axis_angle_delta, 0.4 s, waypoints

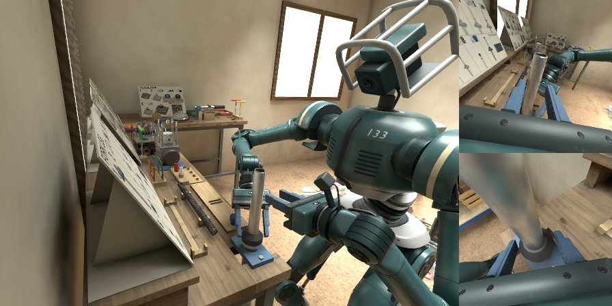R 411 -17 61, 26 72 -65, 94 -34 0, 65. L 401 54 210, 18 -97 -13, -98 -18 0, 35. Base. Camera 722 462 488, -40 -86 -33, -91 40 7

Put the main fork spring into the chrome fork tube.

right position: -1.5 -5.9 2.0; rotation: 0.25 -0.43 -0.87 0.7
left position: -0.1 -0.1 0.0
base: 0.0 0.0 0.0
